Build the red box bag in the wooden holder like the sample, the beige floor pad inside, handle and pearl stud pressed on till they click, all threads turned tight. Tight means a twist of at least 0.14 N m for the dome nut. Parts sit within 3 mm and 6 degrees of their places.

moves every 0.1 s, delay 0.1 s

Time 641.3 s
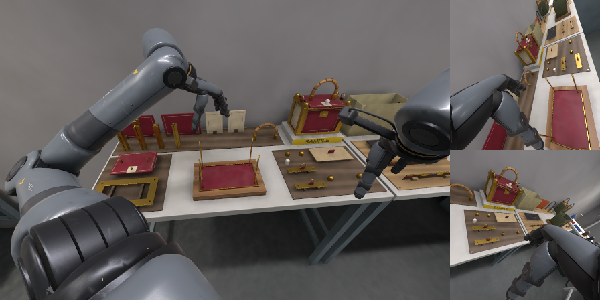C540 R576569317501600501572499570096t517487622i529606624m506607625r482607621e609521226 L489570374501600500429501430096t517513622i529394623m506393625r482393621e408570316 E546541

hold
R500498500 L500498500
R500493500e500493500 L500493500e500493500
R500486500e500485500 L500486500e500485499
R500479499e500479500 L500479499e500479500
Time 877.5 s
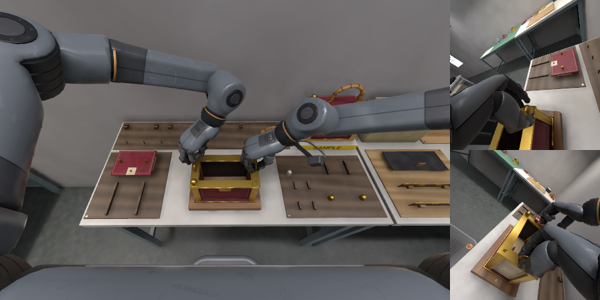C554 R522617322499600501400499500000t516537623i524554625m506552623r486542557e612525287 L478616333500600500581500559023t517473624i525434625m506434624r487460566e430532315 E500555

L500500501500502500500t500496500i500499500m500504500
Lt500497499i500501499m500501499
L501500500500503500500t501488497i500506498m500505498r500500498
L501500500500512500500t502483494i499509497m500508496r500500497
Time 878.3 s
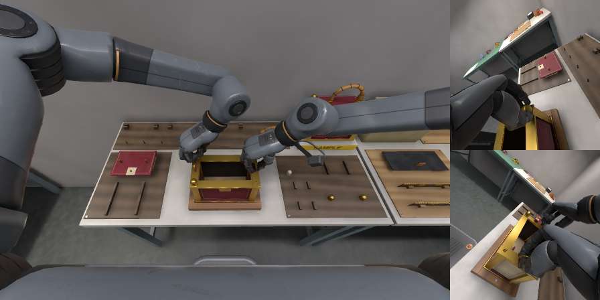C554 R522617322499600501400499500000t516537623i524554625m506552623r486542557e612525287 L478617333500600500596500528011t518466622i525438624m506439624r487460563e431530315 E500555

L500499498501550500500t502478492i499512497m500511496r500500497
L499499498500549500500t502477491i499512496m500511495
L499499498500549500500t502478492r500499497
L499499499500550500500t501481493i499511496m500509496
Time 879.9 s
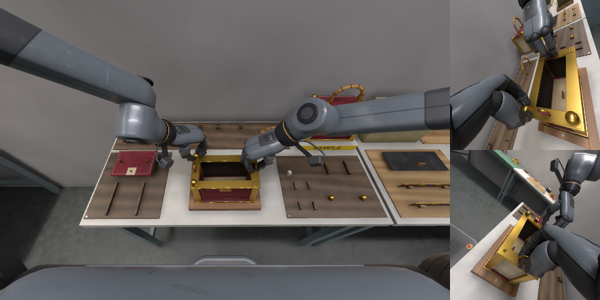C554 R522617322499600501400499500000t516537623i524555625m506552623r486542557e612525287 L477616332498600501424499435011t517466623i525438624m506438625r486457556e415497292 E500555

L499499501t501487496
Lt502484495i499509497m500509496
Lt502483494i499510497
Rt507537480 Lt501491497i500506498m500505498
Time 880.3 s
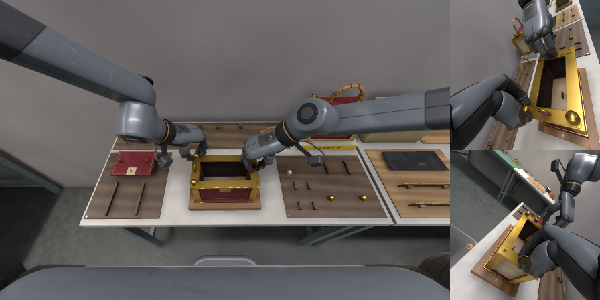C554 R522617322499600501400499500000t516537623i524554625m506552623r486542557e612525287 L477616332499600500424499435011t517466623i525439624m506439624r486457556e417496292 E500555

L500500502501499499500t500499500i500501500m500501500
L501499502501494499500t500501500i500499500m500499500
L500495501500483500500t500501500i500498500m500498500e457529492
L499493500499470500500t500501500i500498500m500498500e463531493
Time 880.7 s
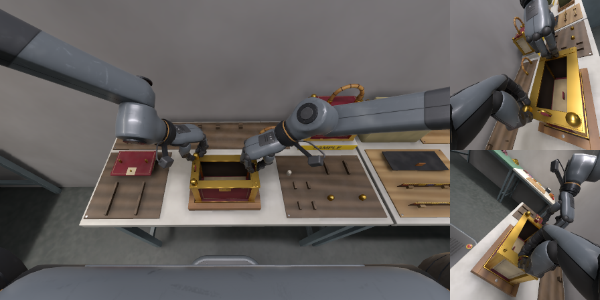C554 R522617322499600501400499500000t516537623i524554625m506552623r486542557e611525287 L477616333499600501426500432014t517468623i525438625m506438625r486457556e411500292 E500555

L499493501500459500500t500502500i500497500m500497500e482524502
L501496501500452500500t500503500e506515516
L503498500500450500500t500503500i500498500m500498500r500501503e525510527
L503500499500450501500t500503500m500498500r500501505
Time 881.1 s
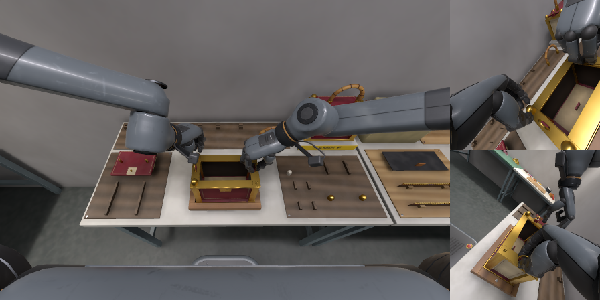C554 R522617322499600501400499500000t516537623i524554625m506552623r486542557e612525288 L477614333500600500474500404019t517470623i525435625m506435625r486457556e403510293 E500555

L502500499500449501500i500499500r500501505
L502501499500449501500t500502500r500501506
L502504500500450501500i500499500r500501505e539514525
L501507500499450501500r500501504e535516521
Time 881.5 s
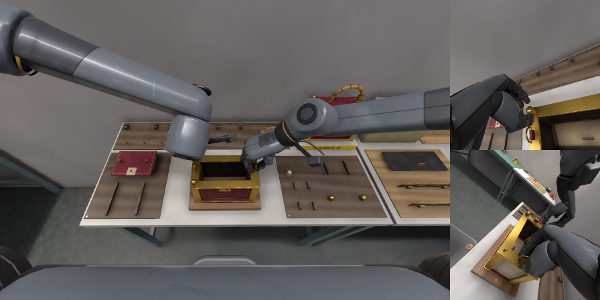C554 R522617322499600501400499500000t516537623i524554625m506552623r486542557e612525287 L478613333500600501547501412023t517473623i525433625m506433625r487459562e417515305 E500555

L502507500499450500500
L501506500500450500500r500500501
L500504501500450500500
L501502501499450500500
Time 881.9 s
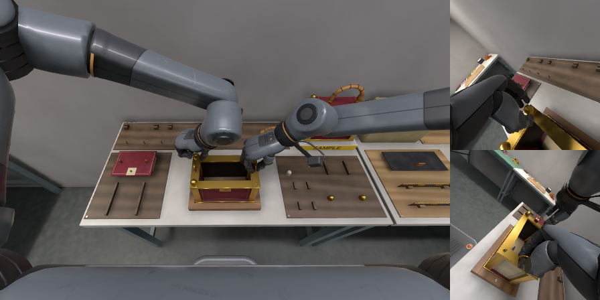C554 R522617322499600501400499500000t516537623i524554625m506552623r486542557e612525287 L478616332500600501595500467024t517473623i525433625m506433625r487460566e428523313 E500555

L500501501499450500500
L500501501500454500500
L500500501500462500500
L500500501500474500500
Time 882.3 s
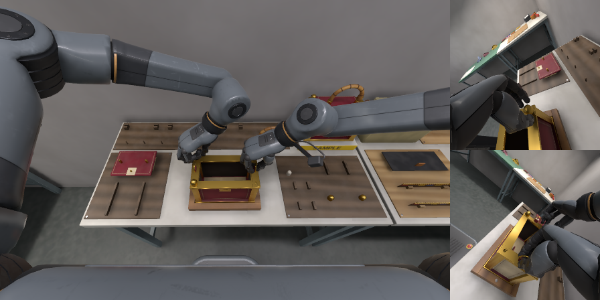C554 R522617322499600501400499500000t516537623i524554625m506552623r486542557e612525287 L478616332500600500592500539024t517473623i525433625m506433625r487460566e430532315 E500555

L500500501500488500500
hold
hold
L500501500500501500500t500496501i500505500m500505500
L500502501500502500500
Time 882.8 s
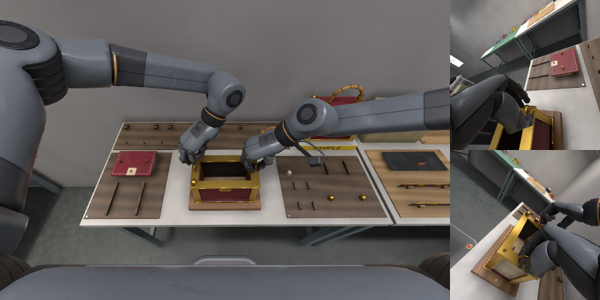C554 R522617322499600501400499500000t516537623i524554625m506552623r486542557e612525287 L478616333500600500580500560024t517473623i525433625m506433625r487460566e429535315 E500555

Lt500496500i500505500m500505500
L501501501500502500500i500501500m500501500
Lt501491497i500505498m500504498r500500499
L501500500500503500500t502484495i499508497m500507497r500500497
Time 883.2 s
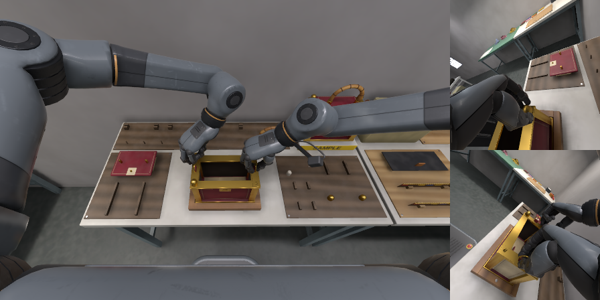C554 R522617322499600501400499500000t516537623i524554625m506552623r486542557e612525287 L478617333500600500582500558016t517469624i525437625m506438625r487460566e429535315 E500555

L501500500500512500500t502483494i499509497m500508496
L500499500500522500500t502481494i499510497m500509497r500500497
L500499500500535500500m500508497r500500497e507485499
L500499499500545500500r500500497
